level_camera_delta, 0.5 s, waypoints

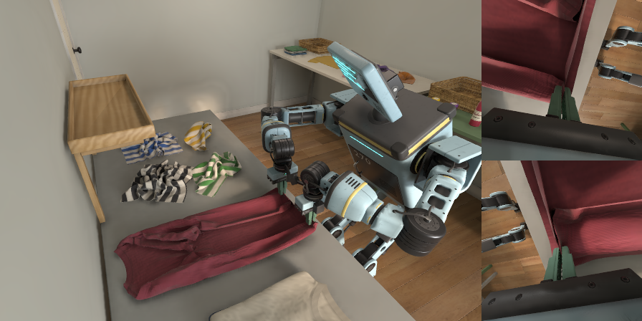R 168 750 894, 7 100 4, -90 8 -42, 4. L 249 745 727, 7 100 4, 91 -8 41, 4. Base. Camera 1611, 0 56 83, 100 0 0

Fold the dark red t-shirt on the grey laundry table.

R527451516504500494501 L527449514503500493502 B500500500
